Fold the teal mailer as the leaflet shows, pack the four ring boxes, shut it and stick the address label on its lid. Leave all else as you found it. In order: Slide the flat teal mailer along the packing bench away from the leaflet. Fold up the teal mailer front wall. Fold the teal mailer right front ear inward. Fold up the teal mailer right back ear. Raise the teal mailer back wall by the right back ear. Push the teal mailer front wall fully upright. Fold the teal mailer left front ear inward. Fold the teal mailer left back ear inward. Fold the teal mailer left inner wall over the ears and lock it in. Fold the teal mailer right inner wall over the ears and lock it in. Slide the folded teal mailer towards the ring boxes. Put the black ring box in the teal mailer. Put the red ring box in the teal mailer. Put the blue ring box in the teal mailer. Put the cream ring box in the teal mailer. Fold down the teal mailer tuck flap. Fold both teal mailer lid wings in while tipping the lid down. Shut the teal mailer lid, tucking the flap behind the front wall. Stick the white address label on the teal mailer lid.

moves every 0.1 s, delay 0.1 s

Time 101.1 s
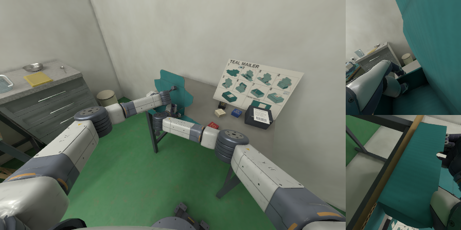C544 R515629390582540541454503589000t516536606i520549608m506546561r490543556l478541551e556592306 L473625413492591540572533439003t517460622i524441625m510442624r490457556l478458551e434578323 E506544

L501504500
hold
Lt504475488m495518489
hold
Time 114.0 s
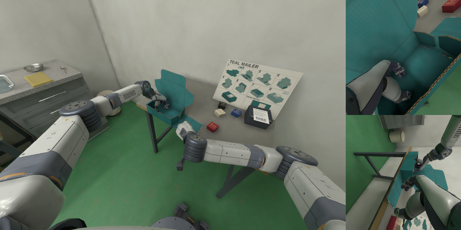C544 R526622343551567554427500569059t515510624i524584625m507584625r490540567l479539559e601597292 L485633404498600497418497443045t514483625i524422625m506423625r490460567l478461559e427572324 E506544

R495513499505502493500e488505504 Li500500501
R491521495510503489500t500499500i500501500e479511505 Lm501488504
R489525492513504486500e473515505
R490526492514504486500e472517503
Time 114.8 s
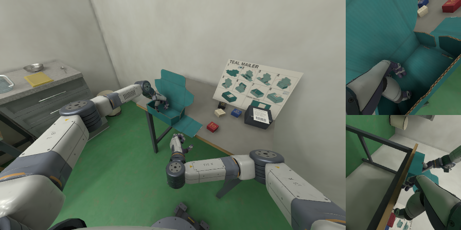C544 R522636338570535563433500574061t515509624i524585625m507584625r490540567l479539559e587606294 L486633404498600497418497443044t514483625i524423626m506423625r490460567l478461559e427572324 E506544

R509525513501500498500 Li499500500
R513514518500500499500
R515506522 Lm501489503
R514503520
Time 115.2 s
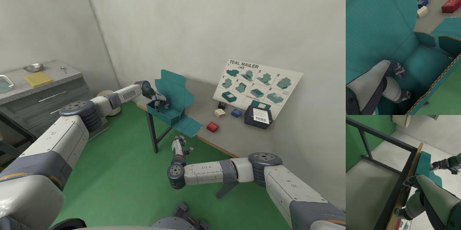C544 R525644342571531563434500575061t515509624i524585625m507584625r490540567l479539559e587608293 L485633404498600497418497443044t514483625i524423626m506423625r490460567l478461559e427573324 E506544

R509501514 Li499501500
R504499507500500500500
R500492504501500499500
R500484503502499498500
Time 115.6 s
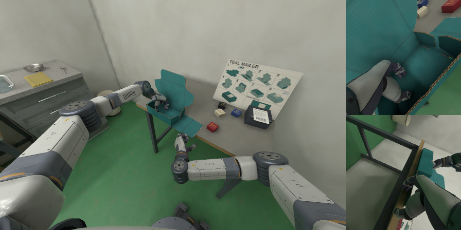C544 R528643346571531563434500575061t515509624i524585625m507584625r490540567l479539559e590606292 L485633404498600497418497443044t514483625i524423626m506423625r490460567l478461559e427573324 E506544

R500478504502499497500
R499476505503498498500e503488508 Li499502500m502489503
R497475508505498500500m499500500e503487508
R495476510508497504500e504489506
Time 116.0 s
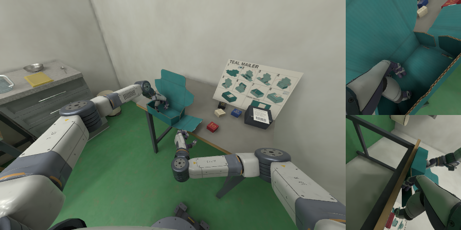C544 R528634347570527566432499573061t515509624i524585625m507585625r490540567l479539559e591603294 L486633404498600497418497443044t514483625i524423625m506423625r490460567l478461559e427572324 E506544

R493477512510496509500
R491480514511495514500
R490483516509494516500
R490485516506493517500
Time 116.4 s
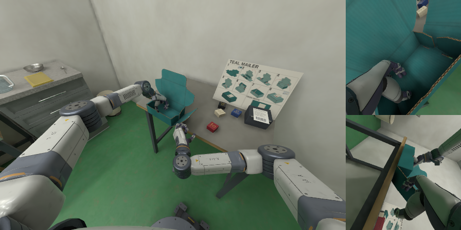C544 R525625351563526573429481568060t515509624i524585625m507584625r490540567l479539559e592600296 L485633404498600497418497443044t514483625i524423625m506423625r490460567l478461559e427573324 E506544

R491487517503492518500m499501500
R493488518501491518500t500501500i500499500m499500500e515491498 Lm502490504
R497491519497491516500e517487499 Li499503500
R500492520493491515500t500503500r500500499
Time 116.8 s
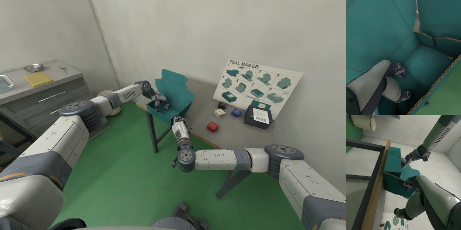C544 R521619356548536580429462559060t515509624i524584625m506583625r490540567l479539559e596598295 L485633404498600497418497443044t514483625i524423625m506423625r490460567l478461559e427573324 E506544

R502494519488491514500t500507500i500496500m501497500r500500498
R503495519486491513500t501512499i500494500m501495499r500500497l501500497 L497520498
R504496520485491512500t501518498i499490500m500491499r500500497
R505496521485491512500t500499500i500499500m500499500r500500499l501500500
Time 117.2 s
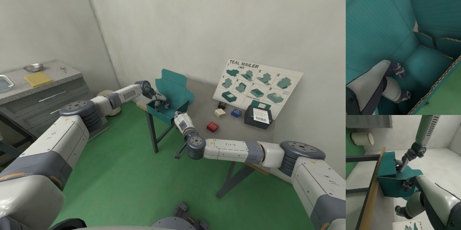C544 R521617363530555578430457557047t515518624i524580625m506579625r490540564l479539558e604592294 L486633404498600497418497443043t514483625i524424625m506424625r490460567l478461559e427572324 E506544

R504497521485492511500m500502501r500500502l500500502
R503497522484492509500i501503500m500503501e512473503
R501497523482492507500m500502501 Li499501500m502488504
R501497523481493505500t500500501i500499500m500499500l500500501 Lm502488504
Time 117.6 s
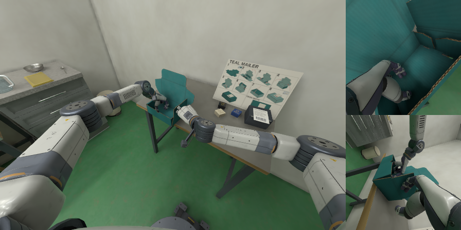C544 R522615369513572568429459558049t515515624i524579625m506579625r490540565l479539559e610584293 L486633404498600497418497443043t514483625i524424625m506424625r490460567l478461559e427572324 E506544

R500498523480493505500 Lm502488503
R500499521482494504500t500501500
R500499515489496503500 Li500501500m502488503
hold
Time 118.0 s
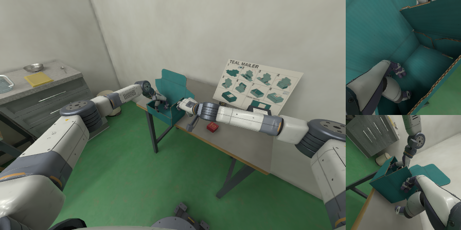C544 R522614376503587550426469560047t515516625i524578625m506577625r490540566l479539560e610571297 L486633404498600497418497443043t514483625i523424625m506424625r490460567l478461559e427572324 E506544

Rm500502501
R500503503499500500500
Lm501488503
Rm500502500
Ri500499500 Li500501500
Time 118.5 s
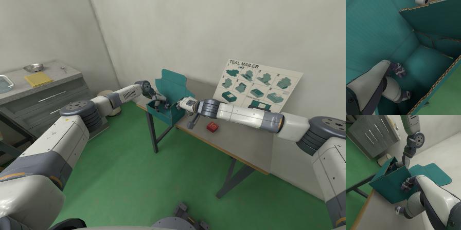C544 R522614376502588548426469560047t515516624i524578625m506577626r490540566l479539560e610569298 L486633404498600497418497443044t514483625i524424625m507424625r490460567l478461559e427572324 E506544

R496504506499500500500m500501499
R493505508499500501500t500501500i500498500m501500500
R489506511498499502500t500504500i500499500m500498500 Lm501488504
R489507511498499502500t500508499i500497500m500497500r500500498l500500498
R487508512496499499500t500501500i501501501m500500501r500500499l500500499
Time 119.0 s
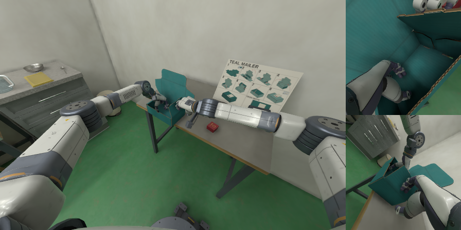C544 R520614378501588548426468560043t515517624i523574625m506576625r490540566l479539560e608569299 L485633404498600497418497443044t514483625i524424625m507424625r490460567l478461559e427573324 E506544

R486509513494499496500r500500501l501500500
R485510514492499493500t500497501i502508502m500501500l500500501e474479518
R485511514491500491500t500500501m500499499e471479518 Li500501501
R486512513490500489500t500501500i502512502 Lm501487504
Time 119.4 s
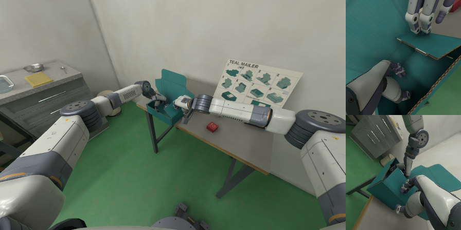C544 R516615381503590542425474561038t515519624i523567624m506575626r490540566l479539559e602565304 L485633404498600497418497443044t514483625i524424625m506424625r490460567l478461559e427573324 E506544

R489516512490500489500t500502500i501506501m500498500
R493517510491500490500i500501500
R496519508493500492500t500502500i500498500
R498518506495500494500t500504500 Li500501500
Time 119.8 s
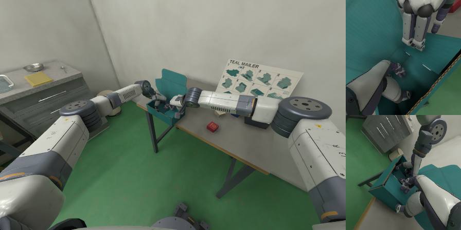C544 R512619384515594531422492563040t515520624i524577626m506573625r490540566l478539559e590560310 L486633404498600497418497443044t514483625i524424626m507423625r490460567l478461559e427572324 E506544

R499520504496500496500t500510498i499495499m500496499r500500498l501500499
R500516503496500496500t500507498m500497499r500500497l501501498
R501510502496500496500t501507498m500497499 Lm500488504
R501505503496500495500t501507499i500497500r500501498l500500498
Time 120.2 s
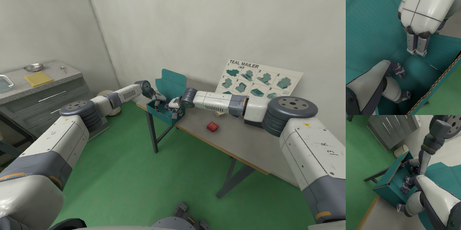C544 R511624384521594526422500563033t514524624i523573625m506570624r490540565l479539559e586561311 L485633404498600497418497443044t514483625i523424626m506423625r490460567l478461559e427572324 E506544

R501504502496500495500t502507499m500498500
R501503502496500495500t502507499i500496500r500500498l500500499
R501502502496500495500t501508498i500494499m500496499 Li501501500
R501502502496500495500t501509499i500493499m500495499r500500498l500501499 Lm501488503
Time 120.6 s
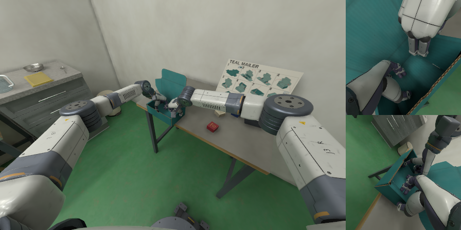C544 R512625384527594522422508563030t515527623i523573625m506570625r490541563l479539557e583560312 L486633404498600497418497443044t514483625i523424626m506424625r490460567l478461559e427572324 E506544

R501501502496500495500t501509499i500492499m500494499l500501498
R501501502496500495500t501510498i499493499m500495499r499501498
R501501502496500495500t501511497i499492498m500494498
R501501503496500496500t501513496i499491498m500493498r500501498l500500499
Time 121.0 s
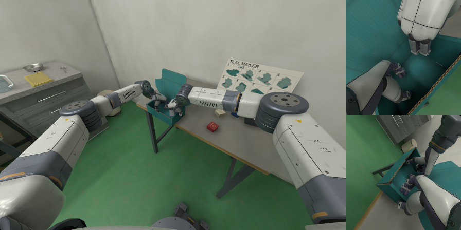C544 R513624383533593517423516562021t515531623i523569625m506566624r490541561l478541555e580558313 L486633404498600497418497443043t514483625i524424625m507424625r490460567l478461559e427572324 E506544

Rm499493498 Lm500487504
R500501503502500502500t501513496i500492499m499493498e505495499
R501501502506500507500t501515495m499492497e517498496 Le507506501
R503501501508500510500t501517494i499491498
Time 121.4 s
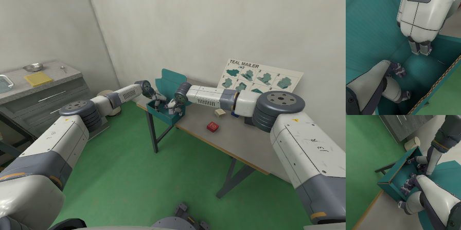C544 R513624383536592515424519561017t516533623i523565624m506563624r490542559l478541554e578557313 L486632404498600497418497443043t514483625i524424625m507424625r490460567l478461559e427572324 E506544

R503502501508500512500t501518493i499490497m500492497 Li500500499
R502502501509500512500t501519493m500491497
R502502501509500512500i499489497l501500499 Lm499487504
R502502501509500511500t501519493m500490496r499501498l500501498 Li500499501
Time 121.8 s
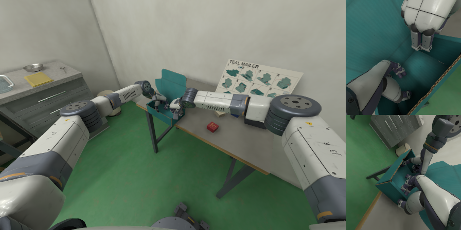C544 R514624383522594527422500563013t516535623i524564625m506562624r490542559l478541554e588560310 L486633404498600497418497443043t514483625i524424625m506424625r490460567l478461559e427573324 E506544

R502503501508500511500t501520493m500490496
R501506502505500507500i498489497m500489496r500501498l500501498 Lm501486504
R500510502500500502500
R500514503497500498500t502522492i498488496m499487494
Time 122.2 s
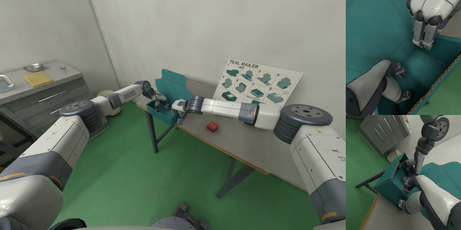C544 R514624382509592537423483562012t515536623i524563625m507562624r490543557l478542552e596565307 L486633404498600497418497443044t514483625i524424625m506424625r490460567l478461559e427573324 E506544

R500517503t503525490i498486495m499486493
R500521503t504526489m499485493 Li500501500
R501525503t505528487i498486495m499487494e496506501
R501526503t505529486i498486495m499486494e496506501 Lm502489504
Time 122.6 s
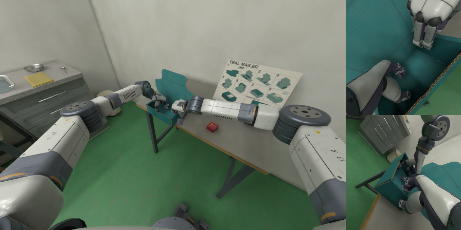C543 R514625383510592537423484562011t514536623i523562625m506561624r490543556l478542551e595566308 L485633404498600498418497443045t514483625i524423626m506422625r490460567l478461559e427573324 E506544

Rt505530486i498485495 Li500502500
hold
R501525503496500498500 Li500502500m502490503
Li500502500
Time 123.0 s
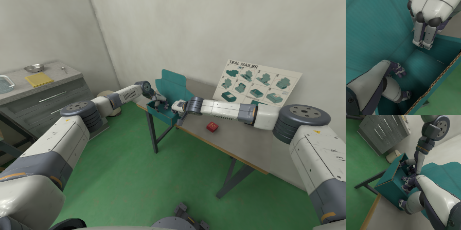C543 R513625383510592537423483562011t513536622i523563625m506562624r490543556l478542551e595565309 L485633405497600498418497443045t514483625i524423626m506422626r490460567l478461559e427573325 E506544

Lm502491503
R501523503
R501518504 Li499503499m503491503
R502512504497499499500 Lm503492503
R502508504500500501500
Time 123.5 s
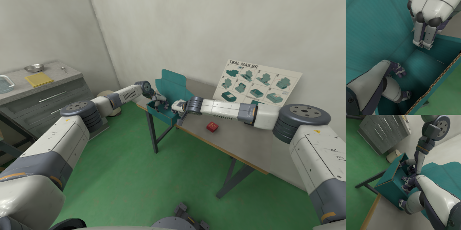C543 R513625383510592537423484562011t514536622i523563625m506562624r490543556l478542551e594565308 L485633405498600498418497443045t514483625i524424625m506422625r490460567l478461559e427573325 E506544

R502505503503500504500
R502503503507500508500 Li500500501
R502501503508500510500 Li500499501
R501501503506500507500
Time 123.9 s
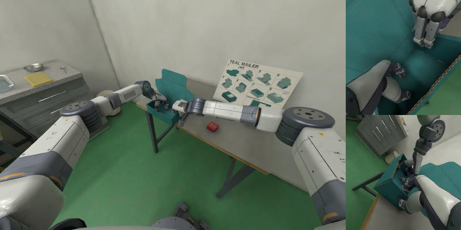C544 R514624382505591541424477561011t515536623i524563625m506562625r490543556l478542551e598568306 L485633404498600498418497443043t514483625i523426625m507424625r490460567l478461559e427573324 E506544

Ri498485494m499484492r499500499 Lm501491505
Li501497501
hold
Li501496501
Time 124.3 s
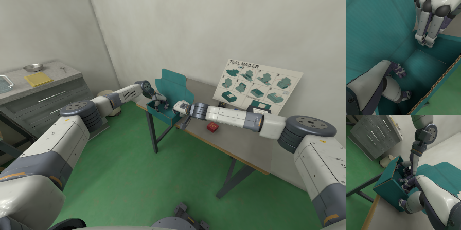C544 R514624382500589546426469560010t515537623i524562625m507562625r490543556l478542551e601572303 L485633404498600498418497443042t514483625i524426625m507424625r490460567l478461559e427573324 E506544

Lm500490504
hold
R500502504502500502500 Li500496500
R500502503506501506500 Li500495500
R500502503509501508500
R501502503510501509500 Li501496500m500490503
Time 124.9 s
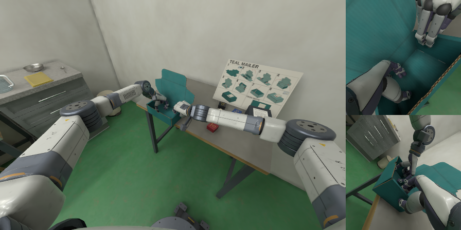C544 R514624382497587550428464559010t514537623i524562625m507562625r489543556l478542551e602575302 L486633404498600498418497443044t514483625i523424625m506424625r490460567l478461559e427573324 E506544

R500502503509501509500
R500502503509501509500 Lm501489503
R500502503510501509500m498482490
R500503503510501508500
